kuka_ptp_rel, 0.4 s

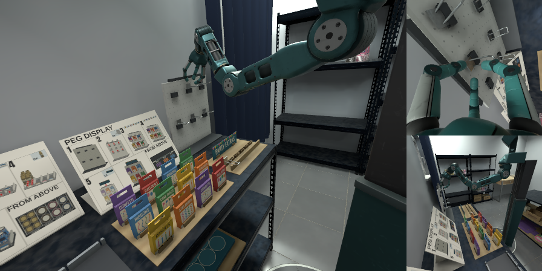R joints -14 65 80 -21 -87 -136, 727 147 382, 43 25 -86, -81 53 -25, 37, tips 0 -26 151, 21 12 152, -26 15 154. Torso joints 673. Base. Camera -236 462 462, 88 -31 -37, -37 -92 -11

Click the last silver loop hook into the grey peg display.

PTP_REL {A1 0.04, A2 -9.85, A3 20.90, A4 -0.98, A5 -12.79, A6 -5.67}
GRIP(40.5)
SET_middle({middle_x 4.8, middle_y -2.8, middle_z -1.1})
